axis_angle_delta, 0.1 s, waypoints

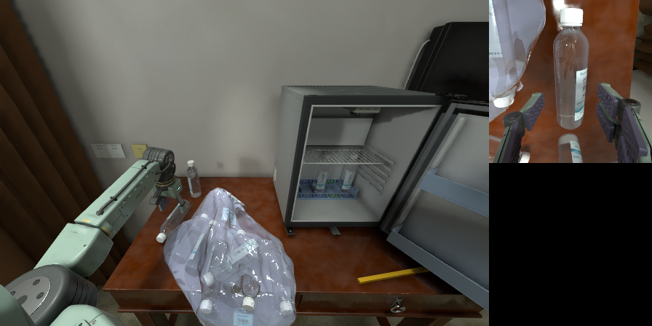R 543 554 100, 12 17 -98, -33 94 12, 68. Base. Camera 235 46 584, 76 44 -48, 50 -87 0

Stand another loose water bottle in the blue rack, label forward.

position: 0.1 0.2 -0.7; rotation: 0.93 -0.29 0.21 0.4
base: 0.0 -0.1 0.0
